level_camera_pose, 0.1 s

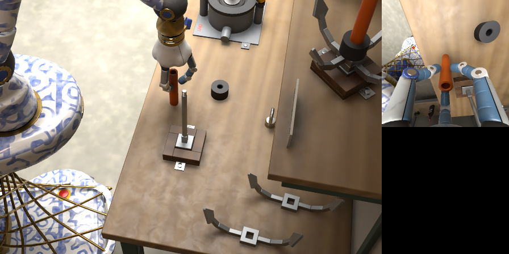R -42 1040 886, 0 100 0, 61 0 -79, 23, tips 0 -19 146, 18 10 146, -17 9 146. Base. Camera 1127, 0 81 58, 100 0 0
R489760472500600500561500421023t500500500i500500500m500500500 B500500500

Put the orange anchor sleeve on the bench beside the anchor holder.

R489760472500600500561500421040t500490501i506505500m492505500
